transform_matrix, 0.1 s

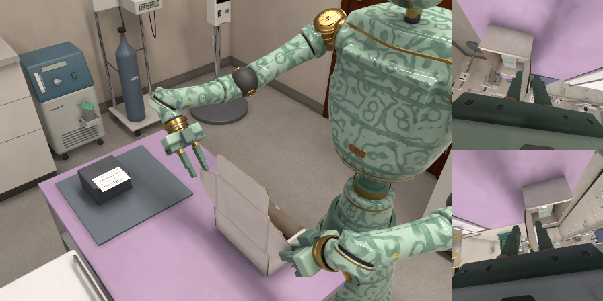R 591 -194 168, 0 71 -70, -100 -1 0, 30. L 587 152 158, 1 -72 -70, 100 1 0, 22. Base. Camera 1050 523 911, -48 -62 -62, -79 62 -1
right matrix: 0.007 -1.000 -0.004 0.591 -0.699 -0.008 0.715 -0.194 -0.715 -0.002 -0.699 0.168; gripper: 0.030
left matrix: -0.009 1.000 0.009 0.587 0.698 0.013 -0.716 0.152 -0.716 -0.001 -0.698 0.158; gripper: 0.022
base: 0.000 0.000 0.000

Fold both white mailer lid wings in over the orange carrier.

right matrix: 0.018 -1.000 -0.006 0.593 -0.703 -0.017 0.711 -0.177 -0.711 -0.009 -0.703 0.156
left matrix: -0.004 1.000 0.011 0.587 0.698 0.011 -0.716 0.149 -0.716 0.004 -0.698 0.155; gripper: 0.000
